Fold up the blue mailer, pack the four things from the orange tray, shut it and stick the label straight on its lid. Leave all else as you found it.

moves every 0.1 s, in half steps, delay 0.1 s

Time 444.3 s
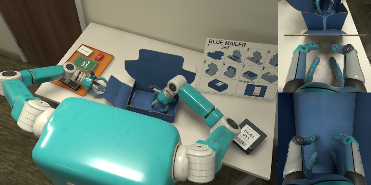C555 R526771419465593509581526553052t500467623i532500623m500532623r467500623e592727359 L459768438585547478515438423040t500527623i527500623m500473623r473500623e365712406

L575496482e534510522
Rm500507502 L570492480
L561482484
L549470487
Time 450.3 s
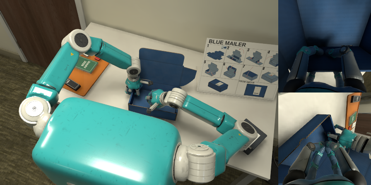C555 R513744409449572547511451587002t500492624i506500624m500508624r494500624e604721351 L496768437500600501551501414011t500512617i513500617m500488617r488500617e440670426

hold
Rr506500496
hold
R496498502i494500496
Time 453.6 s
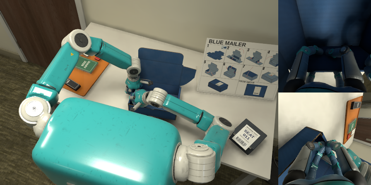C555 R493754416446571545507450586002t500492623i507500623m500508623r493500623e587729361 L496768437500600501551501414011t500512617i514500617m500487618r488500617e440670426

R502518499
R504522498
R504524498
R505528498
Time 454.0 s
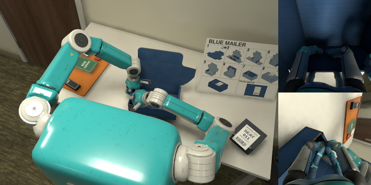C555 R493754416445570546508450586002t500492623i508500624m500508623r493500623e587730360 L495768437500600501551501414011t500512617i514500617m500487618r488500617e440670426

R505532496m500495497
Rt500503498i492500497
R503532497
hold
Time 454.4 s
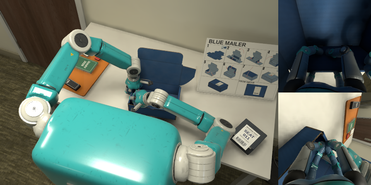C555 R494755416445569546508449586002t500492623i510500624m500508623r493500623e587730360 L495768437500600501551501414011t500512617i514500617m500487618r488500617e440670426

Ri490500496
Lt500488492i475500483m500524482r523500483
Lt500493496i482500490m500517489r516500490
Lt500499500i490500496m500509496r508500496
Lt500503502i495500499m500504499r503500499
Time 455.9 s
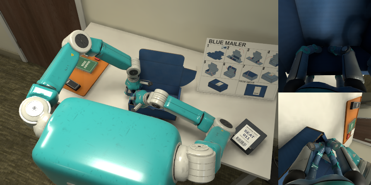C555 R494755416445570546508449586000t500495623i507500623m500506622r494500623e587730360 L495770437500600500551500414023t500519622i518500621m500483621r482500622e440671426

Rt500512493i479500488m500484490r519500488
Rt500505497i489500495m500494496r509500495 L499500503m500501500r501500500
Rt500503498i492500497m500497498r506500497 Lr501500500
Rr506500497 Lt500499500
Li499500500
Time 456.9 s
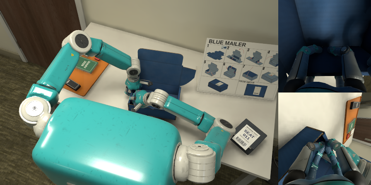C555 R494755416445569546508449586001t500493623i509500624m500508623r493500624e588730359 L495770437500600500551500414021t500518622i517500622m500484621r483500621e440671426

R503542497t500515490i474500484m500480487r522500485
Rt500524481i462500468m500468472r534500469 Lt500498500i498500500
Rt500525481i462500468m500468472r535500468 Lm500501500r501500500
Ri463500468m500469472r535500468
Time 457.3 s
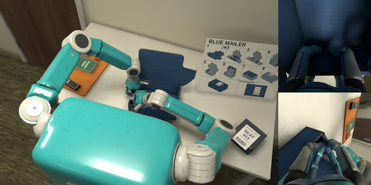C555 R494755416444569547508449585000t500495622i507500623m500505621r494500623e588730359 L495770437500600500551500414020t500518622i517500622m500485621r484500621e440671426

Rt500524481i462500467m500468471r536500467 Li497500499m500501500r501500500
Rt500525480i462500465m500468469r537500465 Lt500498500m500501500r501500500
R504538498t500526480i461500464m500467469r537500464 Lt500499500i498500500
R502526499t500527479i460500462m500466467r539500462e495496509 Lt500501500i501500500m500499500r499500500
R495506502t500523481i463500465m500468470r536500465 Lt500502500i502500500m500498500r498500500
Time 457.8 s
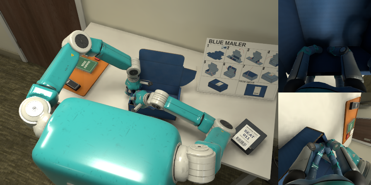C555 R494756416445570545508450586000t500497622i506500623m500505621r494500623e588730360 L495770437500600500551500414018t500517623i516500622m500486622r485500621e440671426

R492494501t500527476i460500459m500465464r539500459 Lt500504500i504500500m500496500r496500500
R489482500t500528475i460500457m500464463r540500457 Lt500504500i505500500m500495500r495500500
R492472501t500527477i461500461m500466466r539500461 Lt500508500i509500501m500490501r490500501
R508458499t500528476i460500458m500464464r540500458 Lt500511500i513500501m500486501r486500501
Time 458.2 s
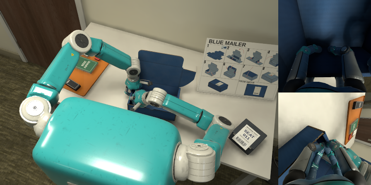C555 R493754417447572544507451587000t500496622i506500623m500505621r494500623e586728363 L495770438500600500551500414029t500523623i521500622m500480622r480500622e440671426

R534436492t500529475i459500456m500463462r541500456 Lt500510500r488500501
R539438489 Lm500491501r492500501
R521466493 Li504500500
R504490498t500529474
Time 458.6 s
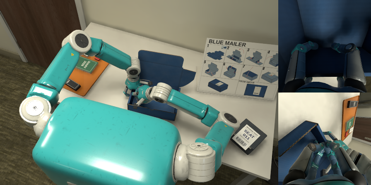C555 R499744415447572545507451587000t500496622i506500624m500505622r495500624e592722363 L495770438500600500551500414050t500532623i531500623m500469623r469500623e440671426

Rt500527477i461500460m500466465r538500460 Lr499500500
Rt500521483i467500471m500472475r533500471 Lr499500500
Rt500515489i474500481m500479484r525500481
Rt500509493i483500489m500488491r516500489
R498498496t500502498i493500497m500498498r506500497 L498498496
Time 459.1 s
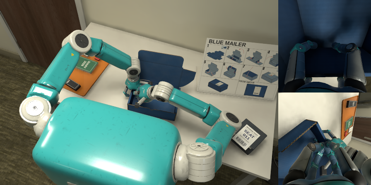C555 R499743415447572545506451587000t500495622i506500624m500506622r494500624e592722363 L495770438500600500551500414051t500532623i533500623m500468623r468500623e440671426

Rt500502498i494500497m500498498r505500497 L500498496
Rt500502498i494500497m500498498
Rm500497498
hold
Lt500497500i496500500m500504500r504500500
L501496497t500496500i495500500m500505500r505500500
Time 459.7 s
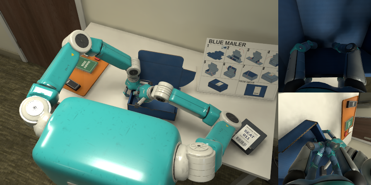C555 R499743415447572544506451587001t500493622i507500625m500507622r493500624e592722363 L495770437500600500551500414051t500532623i532500623m500468623r468500623e440671426

Rr505500497 L503496497500498500500m500505500
L504496498500496500500t500496500i495500500m500505500r505500500
L504498498t500496500i495500500m500505500r505500500
L504498498502498499500m500505500r505500500
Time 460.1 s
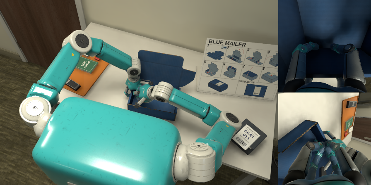C555 R499743415447572544506451587001t500493622i507500625m500507622r493500624e592722363 L496770437500600500553500415038t500526623i526500623m500475623r475500623e440671426

Rt500499500i499500499m500500501r501500500 L505496496502496499500t500496501i495500500m500505500r505500500
L503496497500498500500t500496501i495500500m500505500r505500500
Lt500496500i495500500m500505500r505500500
Ri498500499m500498500 Lt500495500i495500500m500505500r505500500
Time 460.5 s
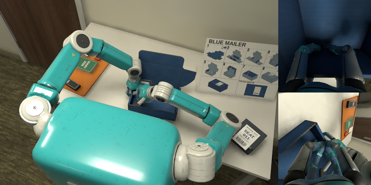C555 R499743415447572544506451587003t500492622i508500625m500508623r492500625e592722363 L497770437500600500554500416029t500522623i520500623m500480623r480500623e441671426

Lt500494500i495500500m500506500r505500500
Rt500499500m500497500r500500499 Li495500500m500506500r505500500
Rt500496499i499500499m500499499r501500499 Lt500495500i495500500m500506500r506500500
Rt500503496i488500493m500490493r512500493 Lt500494500i495500500m500506500r506500500
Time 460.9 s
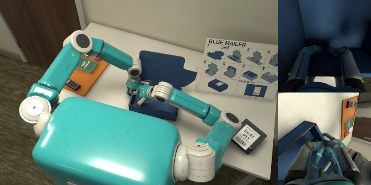C555 R499743415447572544506451587004t500490622i508500624m500508623r491500624e592722363 L497770437500600500554500416018t500516624i516500623m500485624r484500624e441671426

Rt500516488i472500478m500475479r528500478 Li495500500m500502500r506500500
Rt500526479i463500460m500465463r537500461 Lt500494497i491500496m500511495r510500495
Rt500523482i466500463m500467466r534500464 Lt500483489i475500483m500527481r526500482
R499498498t500515489i473500475m500474477r527500475 Lt500474479i464500467m500539465r537500466
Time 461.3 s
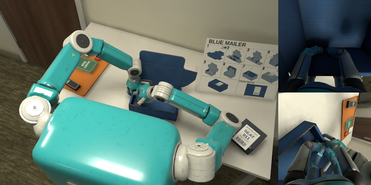C555 R499743415447572544506451587000t500495618i505500622m500505620r495500622e592722363 L497770437500600500554500416011t500512622i512500622m500488623r488500623e441671426

Rt500509493i480500484m500482485r520500484 Lt500472477i462500463m500539462r538500462
Rt500503498i489500492m500491493r511500492 Li463500464r538500463
Rt500496501i499500499m500500499r501500499 Lt500474479
Rt500496502i500500499m500501500r500500499
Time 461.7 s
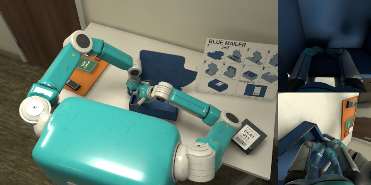C555 R499743415447572544506451587001t500493619i506500622m500507620r494500622e592722363 L497770437500600500554501416010t500511622i512500622m500488623r488500622e441671426

Ri499500499r501500499
Rr502500499
hold
Rt500510494i482500488m500483489r518500488
Rt500521484i469500471m500471473r530500471
Rt500523482i467500466m500468468r532500466
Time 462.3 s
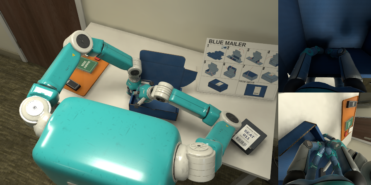C555 R499743415447572544506451587000t500494618i505500621m500506619r495500621e592722363 L497770437500600500554501416010t500511622i512500622m500488623r488500622e441671426

R492506497t500515488i475500477m500476479r525500477
R473528499t500508494i483500487m500484488r517500487
R463542501t500502499i491500495m500492495r508500495
R477536502t500495502i501500501m500502501r499500501
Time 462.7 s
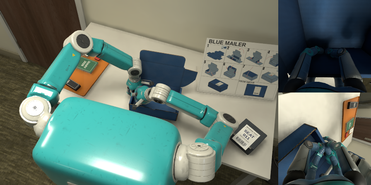C555 R494749415447572544506451587000t500494618i505500621m500507619r495500621e588726363 L497770437500600500554501416010t500511622i512500622m500488623r488500622e441671426

R493524499i501500501m500502501r499500501
R501514497
R503510497t500501500i496500498m500496498r504500498
R501508497t500514492i480500484m500480485r520500484
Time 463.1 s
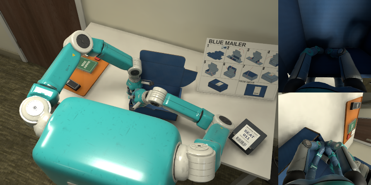C555 R494753415447572545507451587005t500490619i507500622m500508620r493500622e587728362 L497770437500600500554501416010t500511622i512500622m500488623r488500622e441671426

R501508497t500524482i468500466m500469469r531500467
R501510497t500523482i469500465m500469468r531500466
R502508499t500516488i475500477m500476479r524500477
R502504499t500514491i477500482m500478483r522500482
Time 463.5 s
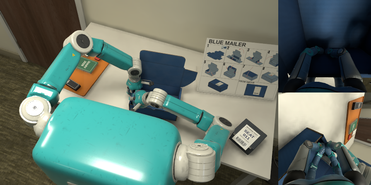C555 R494755415447572545507451587000t500494618i504500619m500506618r496500619e587729361 L497770437500600501554501416010t500511622i512500622m500488623r488500623e441671426

Rt500518487i472500475m500473477r528500475
Rt500518488
Rt500521485i468500470m500469473r532500470
R499500498t500523482i465500465m500466468r535500465
R501504497 Lt500475480i463499463r538499463
R501508497t500523481i464500463m500465467r536500463
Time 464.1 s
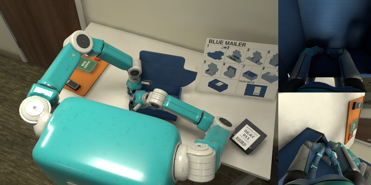C555 R494756415447572545507451587000t500495618i504500621m500506619r495500621e587730360 L497770437500600501554501416010t500511622i512500622m500488623r488500623e441671426

R501514497t500523482
R501518497
R502522499t500523482m500465466r537500462
R504526498i463500462 Li463499463r538499463
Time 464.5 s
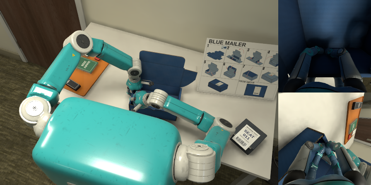C555 R494756415446571545507451587000t500495619i504500621m500506620r495500621e587730360 L496770437500600501554501416010t500511622i512500622m500488623r488500623e441671426

Rm500464466 Li463499463r538499463
Rm500464465r538500461 Li463499463r538499463
Rt500523481i463500461 Li463499463r538499463
Rm500464464r538500460 Li463499463r538499463
R502518499 Li463499463r538499463
R502502499 Li463499463r538499463
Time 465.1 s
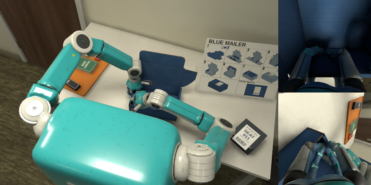C555 R494756415447572544507452587000t500495619i505500622m500506621r496500622e588730360 L496770437500600501554501416010t500511622i512500622m500488623r488500623e441671426

R500486500e504488509 Li463499463r538499463
R499468498i462500460 Li462499463r538499462
R507454495 Li462498463r538498463
R527446492 Lt500475481i462498463r538498463
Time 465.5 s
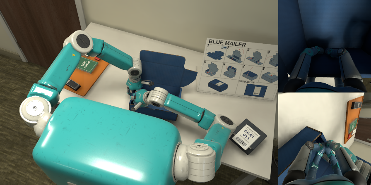C555 R496749415447572544507451587000t500495619i504500622m500506621r496500622e589726362 L497770437500600501554501416010t500511622i512500622m500488623r488500622e441671426

R539452494i462500459 Li462498463r538498463
R524472496 Li462498463r538498463
Li462498463r538498463
Li462498463r538498463
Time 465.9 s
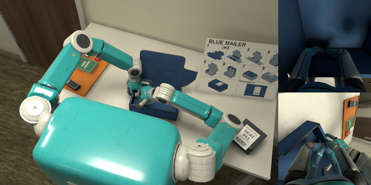C555 R500745414447572544507451587000t500495619i504500622m500506621r496500622e593723361 L497770437500600500554501416010t500511622i512500622m500488623r488500622e441671426

R499496498t500520484i466500466m500468470r534500466 Li462498463r538498463
R489504500t500515490i472500477m500474480r528500477 Li462498463r538498463
R463522505t500509495i480500486m500482488r520500486 Li462498463r538498463
R449534507t500503498i489500493m500491494r511500493 Li462498463r538498463
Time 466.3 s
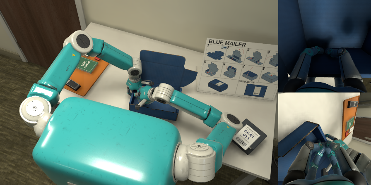C555 R497747415447572544506451587000t500494620i505500623m500506621r495500623e590724362 L497770437500600501554501416010t500511622i512500622m500488623r488500622e441671426

R467530504t500498500i497500498m500499499r503500498 Li462498463r538498463
R491522500t500498500r503500498 Li462498463r538498463
R501514497m500498499 Li462498463r538498463
R501510497 Li462498462r538498462
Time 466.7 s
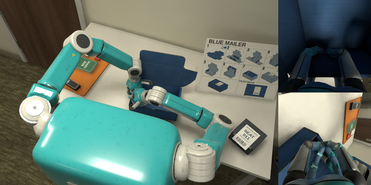C555 R493752416447572545507451587004t500491621i506500623m500508622r494500623e586728363 L497770437500600500554501416010t500511622i512500622m500488623r488500622e441671426

R501510497i496500498 Li462498462r538498462
R504510498 Li462498462r538498462
R504512498t500509495i484500489m500485490r516500489 Li463498463m500538463r538498462
R501510497t500519486i470500473m500471475r530500473 Li463498463r538498462
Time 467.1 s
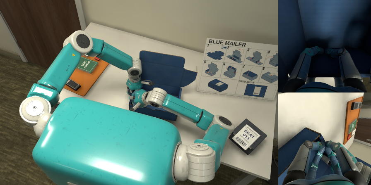C555 R493754416446572545507451587001t500493620i506500623m500508621r494500623e587729361 L497770437500600501554501416010t500511622i512500622m500488623r488500623e441671426

Rt500525479i462500458m500464462r537500459 Li462498462r538498462
R501508497t500524480i463500459m500465464r537500460 Li462498462r538498462
Rt500523481i463500460m500465465 Li462498462r538498462
R504508498t500521485i465500466m500467470r535500466 Li462498462r538498462
Rt500518488i468500472m500471476r531500472 Li462498462r538498462
Rt500514491i472500478m500475481r527500478 Li462498462r538498462
R504512498t500513492i474500480m500476483r526500480 Lt500476481i462498462r538498462
R504516498t500512493i475500482m500478485r524500482 Li462498462r538498462
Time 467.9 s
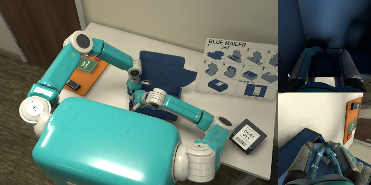C555 R493754415446571545507451587000t500495619i506500622m500506621r495500622e587729361 L497770437500600501554501416010t500511622i512500622m500488623r488500623e441671426

R504520498t500506497i484500490m500487492r516500490 Li462498462r538498462
R505524498t500513491i473500479m500476482r526500479 Li462498462r538498462
R505530498t500516488i469500474m500472477r530500474 Lt500476482i462498462r538498462
R505532496t500517487i468500472m500471476r531500472 Li462498462r538498462
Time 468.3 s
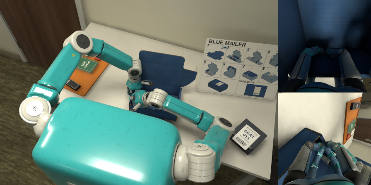C555 R493754416445570546507449586000t500495620i506500623m500506621r495500623e587730360 L497770437500600501554501416010t500511622i512500622m500488623r488500622e441672426

R505534498t500518487i467500471m500471475r532500471 Li462498462r538498462
Rt500518487i466500470m500470474r533500470 Li462498462r538498462
Rt500519486i465500469m500469473r534500469 Li462498462r538498462
Ri465500468m500468472r534500468 Li462498462r538498462
Rt500520485i464500467m500468471r535500466 Lt500477484i464497465m501537466r537497465
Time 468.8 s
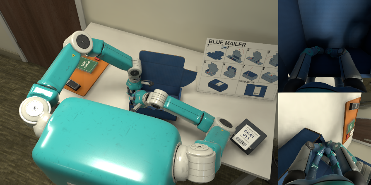C555 R493754416444569546508449586000t500495620i506500622m500505621r495500623e587730360 L497770437500600501554501416011t500512622i512500622m500488623r488500623e441672426

Rt500521484i463500465m500467469r536500465 Lt500483489i469497474m501531475r531497474
Rt500516488i468500473m500472476r531500473 Lt500489494i476496483m501524484r524496483
Rt500510493i476500483m500479485r523500482 Lt500494497i482496488m501518489r518496488
Rt500504497i484500491m500488492r515500490 Lt500497498i485497491m501514492r514497491
Rt500498501i494500498m500498499r505500498 Lt500498499i488497493m501511494r512497493
Rt500507496i481500488m500485490r518500488 Lt500498499i490497494m501509495r510497494
Rt500518486i466500471m500471474r532500471 Lt500498499i491498495m501508496r508497496
Rt500525479i459500458m500464462r539500457 Lt500499499i492498496m501507496r507497496
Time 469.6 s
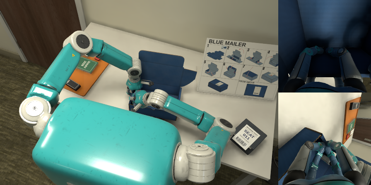C555 R493755416445569546508449586000t500494620i508500623m500506621r494500623e588730360 L496770437500600501554501416013t500513623i513500622m500487623r487500623e441672426

Ri460500459m500465463 Li493498497m501507497r506498497
Rt500523481i461500460m500465464r538500459 Li494498497m501506497r506498497
Lt500499500i494498497m501506498r505498498
Rm500464464 Li494499497m501506498r505498498
R505534498 Li494499497m501505498r505498498
R505536498 Li494499497m501505497r505498497
R507540497m500465464 Li495499497m501505497r505498497
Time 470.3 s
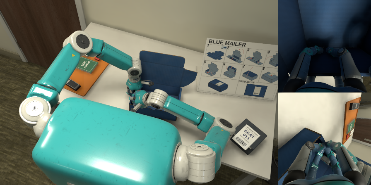C555 R493755416444569546508449586000t500496619i506500622m500505621r495500623e588730360 L497770437500600501554501416014t500514623i514500623m500487623r487500623e441672426

R507542497t500518486i466500470m500470472r533500468 Li495499497m501505497r504498497
R507544497t500512491i473500479m500477481r526500478 Li495499497m501505497r504498498
R507548497t500506495i481500488m500485489r518500486 Li495499497m501505497r504498498
Rt500500499i490500495m500494496r509500494 Li495499498m501505498r504498499
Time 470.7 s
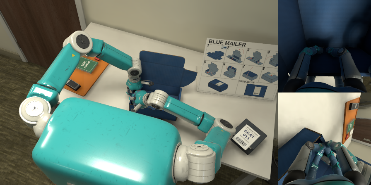C555 R493755416444568547508448585000t500495619i508500622m500505621r494500623e588730359 L496770437500600501554501416014t500514623i514500622m500487623r487500623e441672426

Rt500501499i487500494m500492495r511500493 Li495499498m501505498r504498498
Rt500513491i471500480m500477482r527500478 Li494499497m501505498r504498498
Rt500523482i459500462m500466465r538500460 Li494499498m501505498r504498498
Rt500523481i459500460m500465464r538500458 Li495499497m501506497r504498498
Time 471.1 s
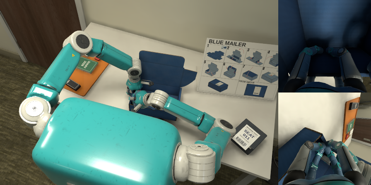C555 R493755416444568547508448585000t500496618i507500621m500505620r495500622e588730359 L497770437500600501554501416014t500514623i514500623m500487623r487500623e441672426

Rt500522482i460500462r538500459 Li495499497m501506497r504498498
Li496499498m501504498r503499498
R505536498t500519486i464500469m500468471r535500466 Lt500499500i499500500m500501500r501500500
R504524498t500516489i467500475m500472477r532500473 Lt500501500i501500500m500499500r499500500
R502514499i467500474m500471476r532500472 Lt500502500i502500500m500498500r498500500
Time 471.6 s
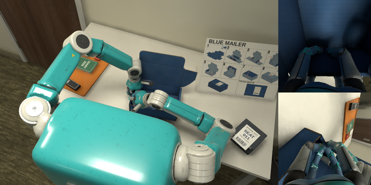C555 R493755416444569546508449586000t500496619i507500621m500505621r495500622e587730360 L497770437500600501554501416015t500514623i515500623m500486623r486500623e441671426

R500502500t500517488i466500472m500470475r533500470 Lt500504500i503500500m500497500r497500500
R496492502t500518487i465500470m500469473r534500469 Lt500505500i504500500m500495500r495500500
R498478501t500519486i465500468m500469472r535500467e500482515 Lt500512500i512500500m500487500r486500500
R520448496t500519485i464500466m500468470r536500466 Lt500515500i516500500m500484500r484500500
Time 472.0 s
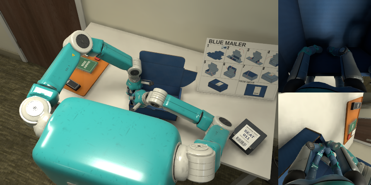C555 R493753416447572545507451587000t500496619i506500623m500505621r494500623e587728362 L497770437500600500554500416026t500521623i519500623m500481623r481500623e441671426

R541430489t500515489i470500475m500474478r530500474
R531452491t500509494i478500484m500482486r522500483
Rt500502498i487500492m500491494r513500492
R497498499t500496501i496500498m500499499r504500497
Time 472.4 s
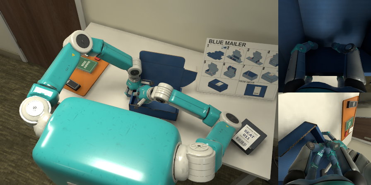C555 R499744414447572545507451587000t500496620i506500623m500505621r494500623e592723362 L497770437500600500554500416051t500532623i532500623m500468623r468500623e441671426

R499498498m500499499r504500497
R501496497
R501494497 L499500498
R501494497
